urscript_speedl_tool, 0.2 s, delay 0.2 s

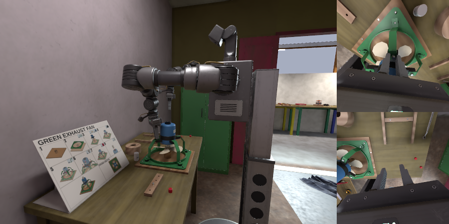R 12 157 1326, 0 100 0, 8 0 100, 36. L -72 293 972, 14 99 6, -35 -1 94, 16. Base. Camera 459, 0 14 99, 100 0 0

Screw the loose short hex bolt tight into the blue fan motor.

speedl(in_tool([0.000, 0.000, 0.000, 0.00, 0.00, 0.00]), a=5) # right
rq_move(171) # right
speedl(in_tool([0.000, 0.001, 0.002, 0.03, 0.00, -2.09]), a=5) # left
rq_move(217) # left
set_base([0.000, 0.000, 0.00])
